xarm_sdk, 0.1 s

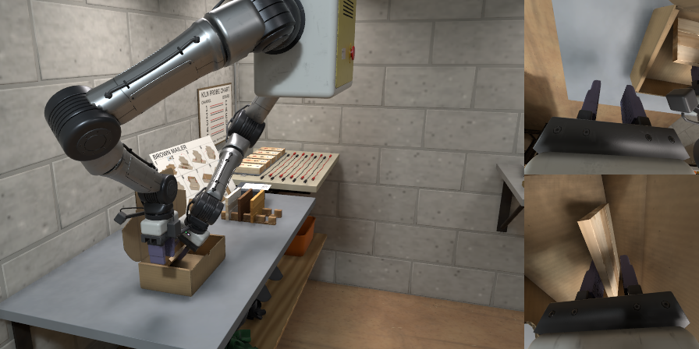R 378 8 68, 58 0 -82, 82 2 57, 28. L 316 193 147, 0 1 -100, 2 -100 -1, 34. Base. Camera -247 1085 639, 31 -91 -27, -95 -32 -1
right.set_servo_cartesian([378.1, 7.7, 68.3, 144.9, 0.6, 91.0])
right.set_gripper_position(256)
left.set_servo_cartesian([315.5, 192.7, 147.5, -179.7, 0.1, 0.9])
left.set_gripper_position(311)
base.move(0.0, 0.0, 0.0)

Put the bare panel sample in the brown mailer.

right.set_servo_cartesian([378.2, 7.6, 68.4, 145.3, 0.3, 91.0])
right.set_gripper_position(382)
left.set_servo_cartesian([315.6, 192.7, 147.5, -179.7, 0.1, 0.9])
